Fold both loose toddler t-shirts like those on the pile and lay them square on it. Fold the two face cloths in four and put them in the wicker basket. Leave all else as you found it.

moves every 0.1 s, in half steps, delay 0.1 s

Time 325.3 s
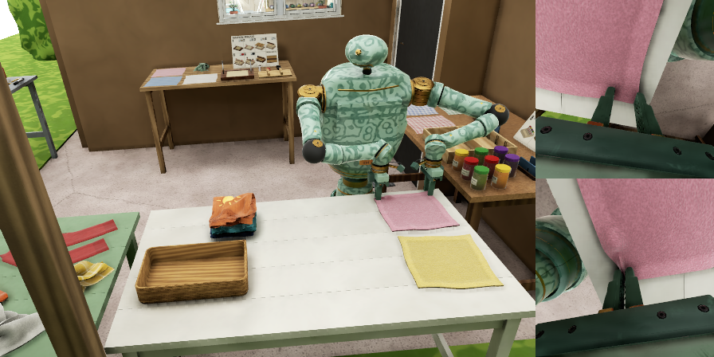C529 R607733621500600495507495400004e538665603 L662732626500600500493500600030e728655647

hold
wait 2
L500502500
L500504500
L500504500
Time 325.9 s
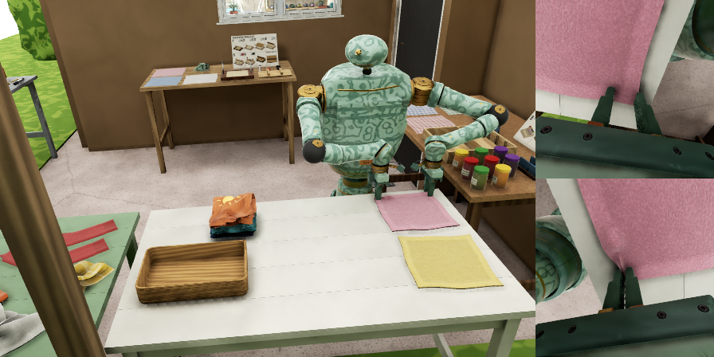C529 R607733621500600495507495400004e538665603 L662733626500600500493500600030e728656647

L500504500
L500506500
hold
L500504500
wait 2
L500504500500500500490
L500504500500500500490
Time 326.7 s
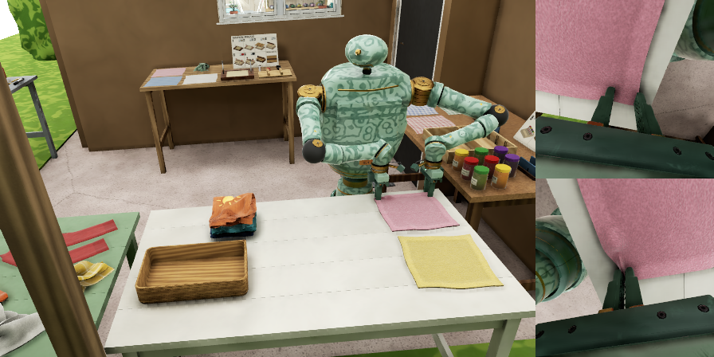C529 R607733621500600495507495400004e538665603 L662733626500600500493500600030e728656647

L500504502500500500490
L500504502500500500490
L500504502500500500492
L500504500500500500494
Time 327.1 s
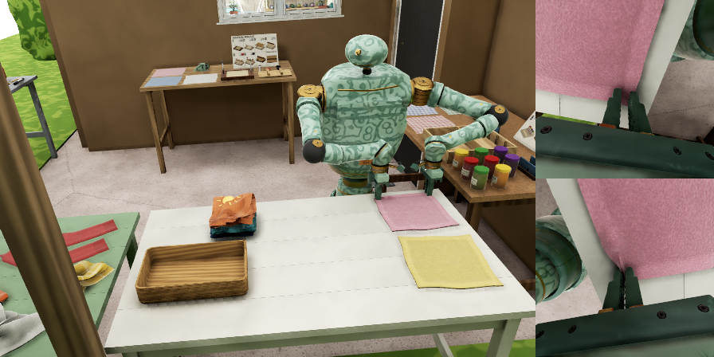C529 R607733621500600495507495400004e538665603 L662733626500600500494500600009e728656647

L500504500
hold
L500504500500498500495
hold
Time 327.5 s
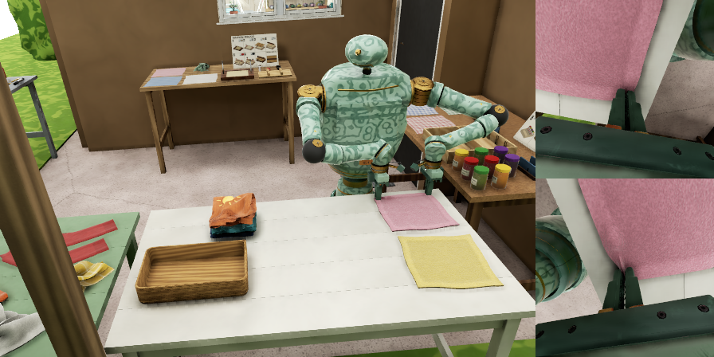C529 R607733621500600495507495400004e538665603 L662733626500600500493500600000e728656647

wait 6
L500506500
hold
hold
hold
L500494500500500500540
L500490498502502500540
